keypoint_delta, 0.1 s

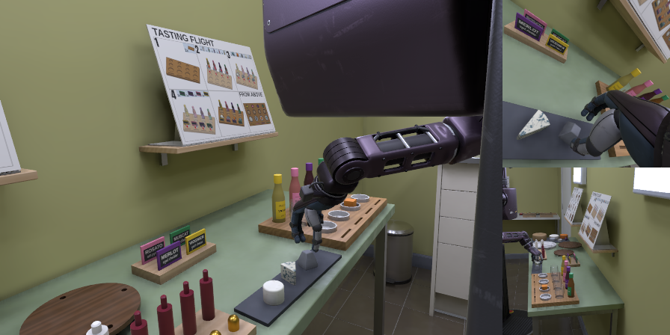R 102 268 617, 0 100 0, -44 0 90, 38, tips 13 14 104, 20 65 105, 6 65 105, -8 34 55, -18 33 50. Base. Camera 1178, -1 18 98, 100 4 0

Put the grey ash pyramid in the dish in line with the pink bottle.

R500507500502500496497500504t500496500i500504500m500504500l500500499 B500500500
